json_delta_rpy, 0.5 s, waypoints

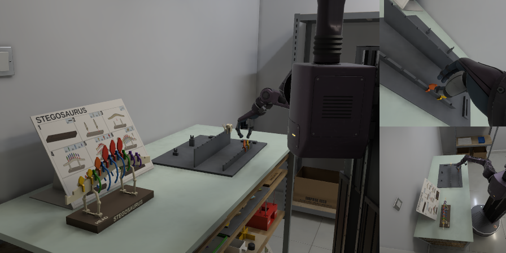R 171 -616 91, 0 0 -100, 91 -41 0, 16, tips 13 25 105, 20 54 106, 6 54 106, -8 34 55, -18 33 50. Base. Camera 342 908 474, 4 -97 -22, -100 -4 0

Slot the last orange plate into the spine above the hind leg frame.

{"arm": {"position": {"x": 0.9, "y": -0.1, "z": -32.6}, "thumb": {"thumb_x": 0.0, "thumb_y": -0.7, "thumb_z": 0.1}, "index": {"index_x": 0.0, "index_y": 0.7, "index_z": -0.8}, "middle": {"middle_x": 0.0, "middle_y": -0.1, "middle_z": 0.0}, "little": {"little_x": 0.2, "little_y": 0.0, "little_z": 0.1}}, "base": {"forward": 0.0, "left": -0.2, "turn_left": 0.0}}
